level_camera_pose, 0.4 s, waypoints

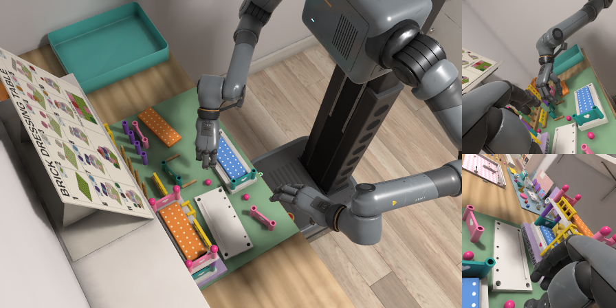R 17 1286 726, 0 99 -14, -10 -14 -99, 23, tips 17 27 124, 25 66 125, 6 66 124, -13 40 67. L 244 1158 523, -27 94 21, 74 34 -58, 96, tips 17 13 122, 29 -106 123, 6 -107 125, -18 -107 121. Base. Camera 1415, 5 86 50, 100 -6 0
R504822431500599486490486401023t500500500i500500500m500500500r500500500 L561790381473594521574534442096t500500500i500500500m500500500r500500500 B500500500

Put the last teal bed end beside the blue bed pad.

R481822438489598485445481419023
